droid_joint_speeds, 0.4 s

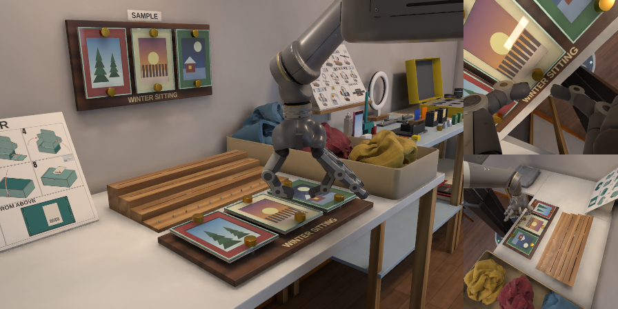R joints 77 83 44 137 78 -68 63, 303 -106 92, -6 -3 -100, -92 -38 6, 30, tips 0 -28 158, 30 125 157, 0 25 160, -30 124 157. Torso joints 988. Camera 16 666 401, 50 -83 -25, -86 -51 -3

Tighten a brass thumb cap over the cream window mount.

[-0.01, 0.03, -0.03, -0.02, -0.03, 0.01, 0.01, 0.80, 0.000, 0.000, 0.000, 0.000, 0.000, 0.000, 0.000, 0.000, 0.000, 0.000, 0.000, 0.000, 0.000]
